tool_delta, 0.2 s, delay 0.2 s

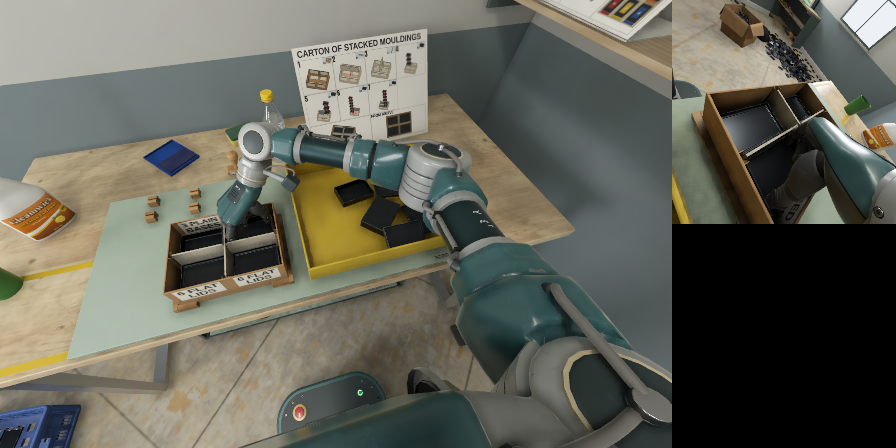R -203 520 332, 0 100 1, -70 1 -71, 55, tips 11 -4 125, 13 90 125, 6 43 74, -10 40 67, -21 39 60. Base. Camera 579, 0 83 56, 100 0 0

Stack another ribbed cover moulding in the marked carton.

R500500502500500500499t504503500i502496500r500500500l500500500 B500500500
